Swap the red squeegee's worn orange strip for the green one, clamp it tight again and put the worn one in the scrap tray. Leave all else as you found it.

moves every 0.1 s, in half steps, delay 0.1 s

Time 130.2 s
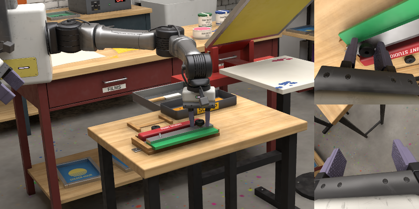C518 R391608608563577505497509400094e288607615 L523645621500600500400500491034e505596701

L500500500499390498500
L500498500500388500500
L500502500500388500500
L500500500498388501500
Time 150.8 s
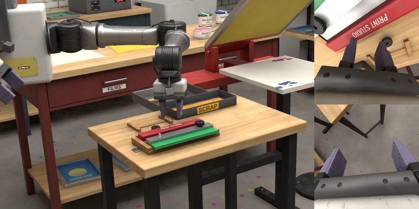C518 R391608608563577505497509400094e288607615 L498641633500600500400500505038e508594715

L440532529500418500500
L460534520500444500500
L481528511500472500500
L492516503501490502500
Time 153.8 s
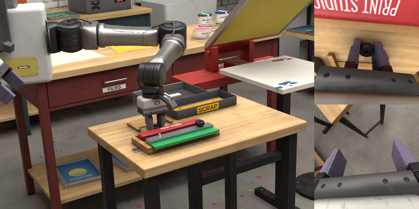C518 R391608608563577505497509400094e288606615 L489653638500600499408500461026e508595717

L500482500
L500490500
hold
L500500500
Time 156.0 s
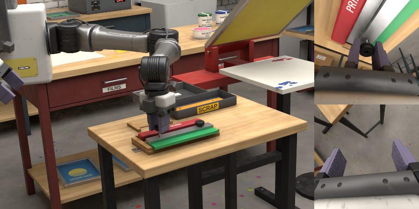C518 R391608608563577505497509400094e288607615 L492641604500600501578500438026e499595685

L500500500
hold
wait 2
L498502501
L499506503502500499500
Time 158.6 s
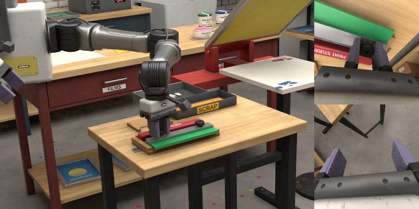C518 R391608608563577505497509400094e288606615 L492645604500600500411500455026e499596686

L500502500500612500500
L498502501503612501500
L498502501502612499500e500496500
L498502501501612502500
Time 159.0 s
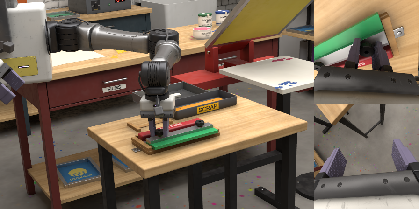C518 R391608608563577505497509400094e288606615 L492645604501600500407500536026e499596686

L498502501501612502500
L498502501500610500500
L498502501503612501500
L498502501503612501500
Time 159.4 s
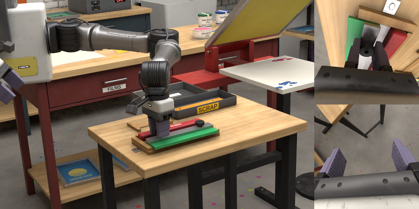C518 R391608608563577505497509400094e288606615 L492645604500600500464500593026e499596686

L498502501503612501500e499494498
L498502501503612501500
L498502501502612499500
L498502501502612499500
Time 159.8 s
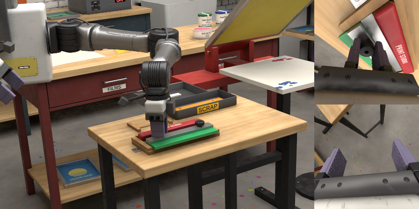C518 R391608608563577505497509400094e288606615 L492645604500600499545501589026e499595686

L498502501504612499500
L498502501504612499500
L498502501502604499510
L498502501502566499509
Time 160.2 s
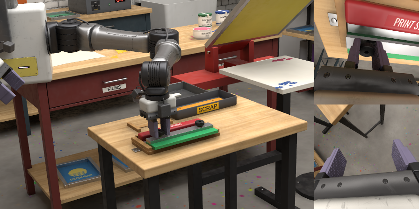C518 R391608608563577505497509400094e288606615 L492645604500600499596500529026e499595686

L498502501502524499500
hold
hold
hold
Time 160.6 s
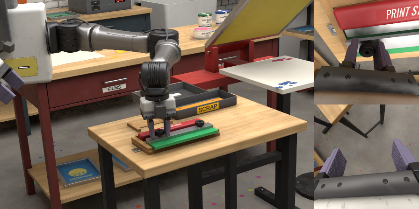C518 R391608608563577505497509400094e288606615 L492645604500600500598500518035e499596686

L502500499500492500500
L502500499500454500500e501490502
L500500500500412500500
L500498500499392498500
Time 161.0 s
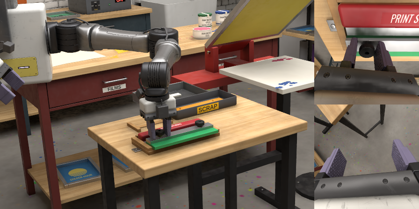C518 R391608608563577505497509400094e288607615 L492645604500600500587500550035e499594686

L500500500499388498500
L500500500500388500500
L500500500500388500500
L500500500499388498500
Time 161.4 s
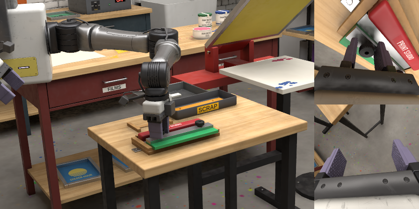C518 R391608608563577505497509400094e288606615 L492645604500600501521499598035e499595685

L500500500497388499500
L500500500498390501500
L501500502500388500500e501496502
L500500500500388500500
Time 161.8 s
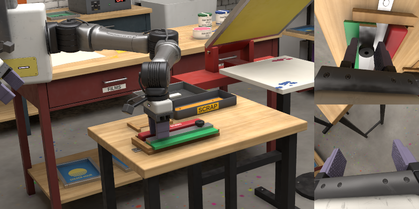C518 R391608608563577505497509400094e288607615 L492645604500600501442500581035e499595686

L500500500499390498500
L500502500499390498500
L498500501499388498500
L500500500498388501500
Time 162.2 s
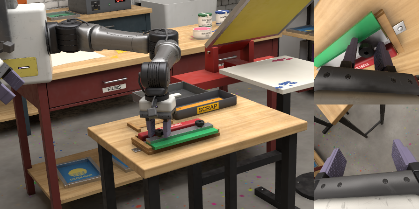C518 R391608608563577505497509400094e288607615 L492645604501600501401500512035e499596686

L500500500498388501500e501498502
L500500500500388500500
L500500500499388498500
L500500500499388498500
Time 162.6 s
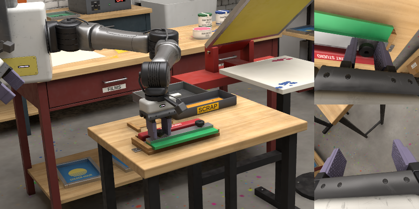C518 R391608608563577505497509400094e288606615 L492645604500600500425500434035e499596686

L500500500500388500500
L500500500500388500500e501494502
L500500500499388498500
L500498500499388498500
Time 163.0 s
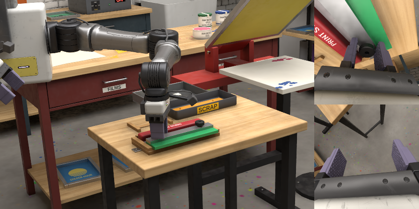C518 R391608608563577505497509400094e288607615 L492645604500600500498500400035e499596686

L500500500498388501500
L500500500498388501500
L500500500500396500500
L500500500500436500500
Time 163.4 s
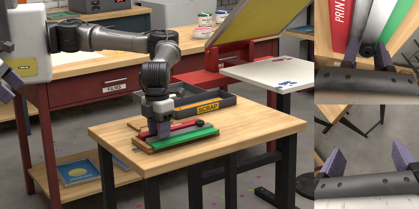C518 R391608608563577505497509400094e288606615 L492645604500600500572500430035e499596686

L500500500500478500500
L500500500500496500500
L500500500500500500480
hold
hold
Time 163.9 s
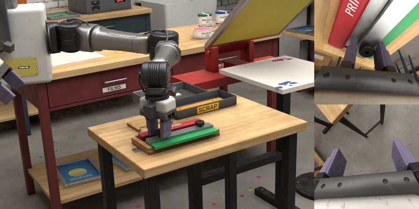C518 R391608608563577505497509400094e288606615 L492645604500600500578500438035e499597686

hold
hold
hold
hold
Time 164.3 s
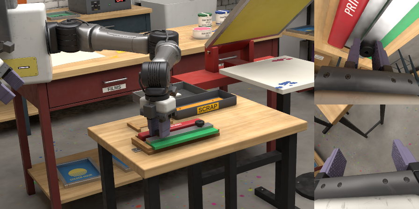C518 R391608608563577505497509400094e288606615 L492645604500600500578500438026e499597686

hold
L498500501500546500500
L498502501502592499500
L498502501502610499500e500492500
L498500501501612502500
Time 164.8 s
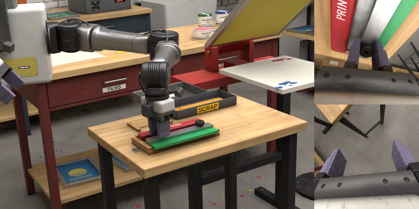C518 R391608608563577505497509400094e288606615 L492645604500600500545500411026e499596686

L498500501503612501500
L498502501502612499500
L498502501503612501500
L498502501503612501500
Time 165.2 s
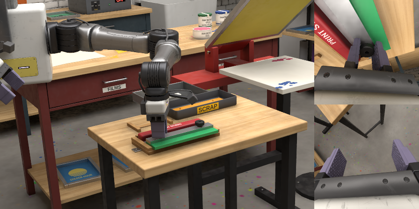C518 R391608608563577505497509400094e288606615 L492645604500600500464500407026e499596686

L498502501502612499500
L498500501502612499500
L498500501502612499500e500492500
L498502501502612499500
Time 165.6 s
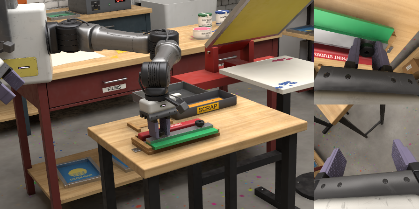C518 R391608608563577505497509400094e288607615 L492645604500600500406500465026e499596686

L498502501502612499500
L498502501502612499500
L498502501502612499500
L498500501502610499500
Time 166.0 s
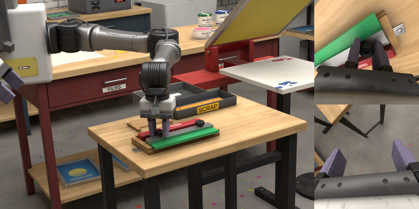C518 R391608608563577505497509400094e288607615 L492645604500600500411500545026e499596686

L498500501502612499500
L498502501502612499500
L498502501503612501500e499496496
L498502501503612501500
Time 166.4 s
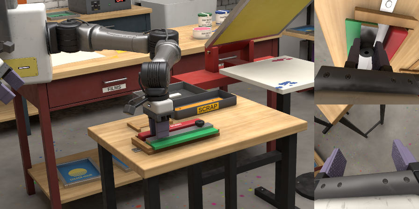C518 R391608608563577505497509400094e288606615 L492645604501600500474500596026e499595686

L498502501503612501500
L498500501503612501500
L498502501503612501500
L498502501502612499500
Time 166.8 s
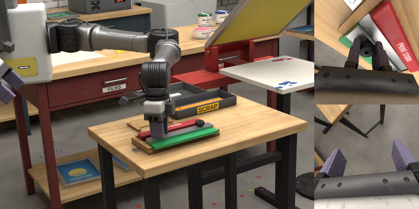C518 R391608608563577505497509400094e288606615 L492645604500600499554500584026e499596686

L498502501502612499500e500490500
L498502501502604499510
L498502501502566499509
L498500501502524499500
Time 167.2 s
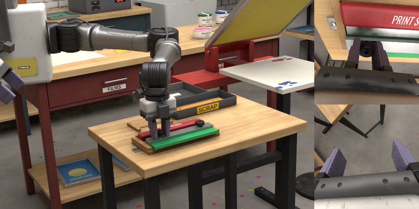C518 R391608608563577505497509400094e288607615 L492645604500600499597500523026e499595686

hold
L500500500
hold
L502500499500492500500
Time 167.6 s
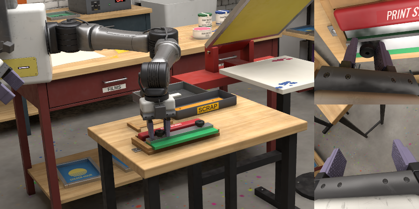C518 R391608608563577505497509400094e288607615 L492645604500600500598500518035e499595686

L500500500500454500500
L500500500500412500500
L500500500499392498500
L500500500499388498500
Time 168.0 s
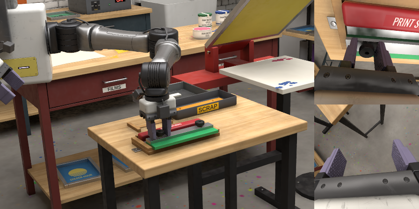C518 R391608608563577505497509400094e288606615 L492645604500600500581500559035e499595686

L500500500500388500500
L500500500500388500500
L500500500499388498500
L500500500499388498500e500498500
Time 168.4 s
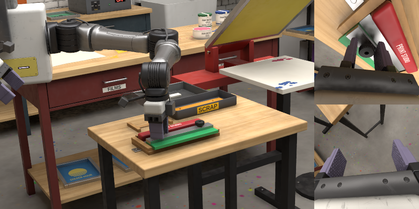C518 R391608608563577505497509400094e288607615 L492645604500600501511499599035e499596685

L500500500498390501500
L500500500498390501500
L501500502500388500500
L500500500499388498500e500498500
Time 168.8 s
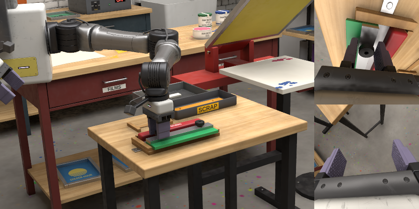C518 R391608608563577505497509400094e288606615 L492645604500600500434500575035e499596686

L500500500499388498500
L500500500500388500500
L500500500500388500500
L500500500499388498500
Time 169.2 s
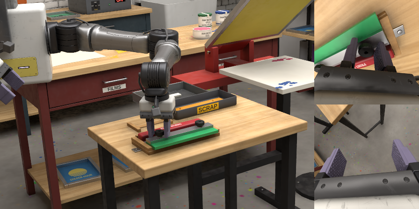C518 R391608608563577505497509400094e288606615 L492645604500600501400500501035e499596686

L500500500499388498500e501494502
L500500500498390501500
L500498500498388501500
L500500500499388498500
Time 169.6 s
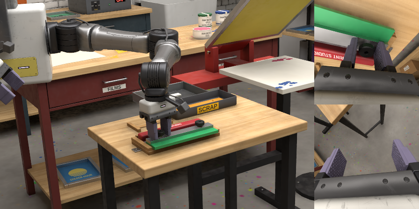C518 R391608608563577505497509400094e288607615 L492645604500600500432500427035e499596686

L500500500499388498500
L500500500500388500500
L500500500500388500500
L500500500500388500500e500494500
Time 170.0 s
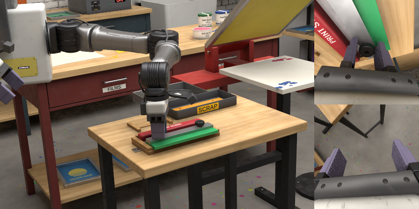C518 R391608608563577505497509400094e288606615 L492645604500600500509500400035e499597686

L500502500500388500500
L500500500499396498500
L500500500499436498500
L500500500500476500500
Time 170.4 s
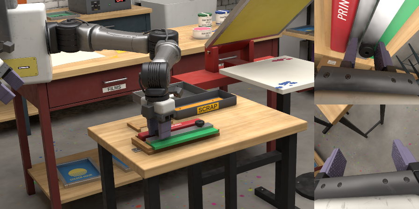C518 R391608608563577505497509400094e288606615 L492645604501600500576500434035e499596686

L500500500
L500500500500500500480
hold
hold
hold
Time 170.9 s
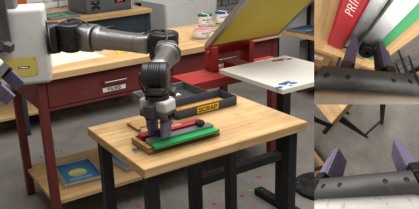C518 R391608608563577505497509400094e288606615 L492645604501600500578500438035e499596686

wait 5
L498500501
hold
hold
L499500503501546502500
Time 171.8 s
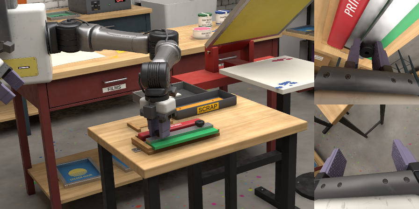C518 R391608608563577505497509400094e288606615 L492646604501600500578500438026e499596686

L499500503501594502500
L499500503501612502500
L499500503503612501500
L497500503503614501500
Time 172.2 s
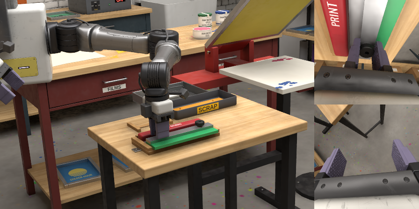C518 R391608608563577505497509400094e288606615 L492646604501600500526500403026e499596686

L497500503503614501500
L497500503503612501500e500494500
L497500503503612501500
L497500503504614501500
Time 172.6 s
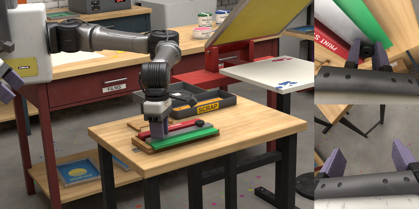C518 R391608608564577505497509400094e288606615 L492646604500600499446499416026e499596686

L497500503504614501500
L499500503502614499500
L499500503502614499500
L499500503502612499500
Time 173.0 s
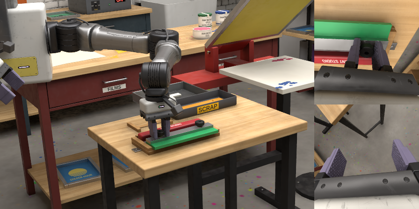C518 R391608608563577505497509400094e288606615 L492646604500600499401500484026e499596686

L499500503502612499500e501492502
L499500503502614499500
L499500503502614499500
L499500503502612499500
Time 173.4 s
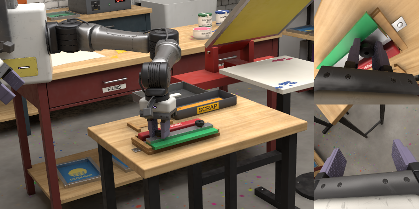C518 R391608608563577505497509400094e288606615 L492646604500600500422500562026e499596686

L499500503502614499500
L499500503502614499500
L499500503502614499500
L499500503502614499500
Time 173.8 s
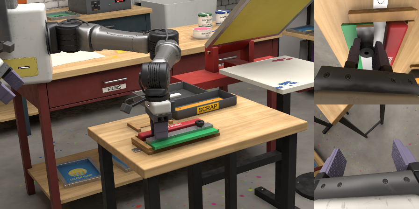C518 R391608608563577505497509400094e288606615 L492646604500600500494500600026e499596686

L499500503502614499500e501492502
L499500503502612499500
L499500503502612499500
L499500503502614499500
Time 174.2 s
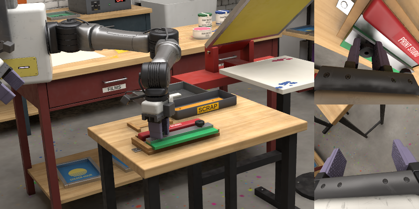C518 R391608608563577505497509400094e288606615 L492646604500600499570501572026e499595686

L499500503504606499510
L499500503504568499509
L499500503502526499500
hold
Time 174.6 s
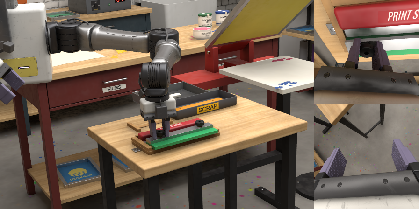C518 R391608608563577505497509400094e288606615 L492646604500600500598500519027e499595686

hold
hold
L502500499500492500500
L500500500500454500500
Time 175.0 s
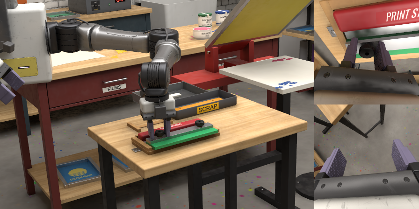C518 R391608608563577505497509400094e288606615 L492646605500600500598500519035e499595686

L500500500500412500500
L500500500499392498500e500498500
L500500500499388498500
L500498500500388500500
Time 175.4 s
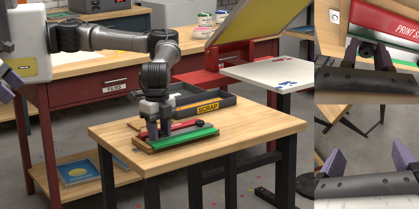C518 R391608608563577505497509400094e288607615 L492646605501600500567499574035e499595686

L500500500500388500500
L500500500499388498500e500496500
L500500500497388499500
L500500500498388501500
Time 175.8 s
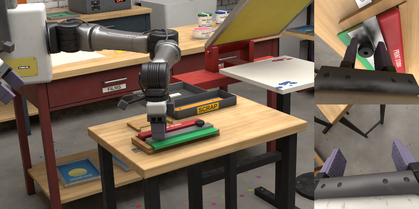C518 R391608608563577505497509400094e288606615 L492646605501600501490500600035e499595686

L500502500500390500500
L500500500499390498500
L500498500499388498500
L500500500500388500500e500496500
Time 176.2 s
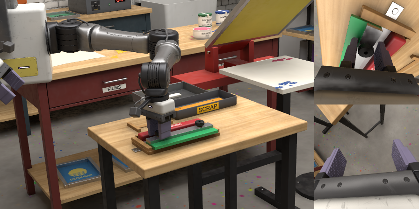C518 R391608608563577505497509400094e288606615 L492646605501600500420500560035e499596686

L500500500498388501500
L500500500497388499500
L500500500499388498500
L500500500500388500500
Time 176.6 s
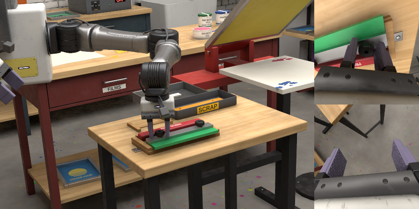C518 R391608608563577505497509400094e288607615 L492646605500600500402500481035e499596686

L500500500500388500500
L500500500500388500500e500496500
L500500500499388498500
L500500500499388498500
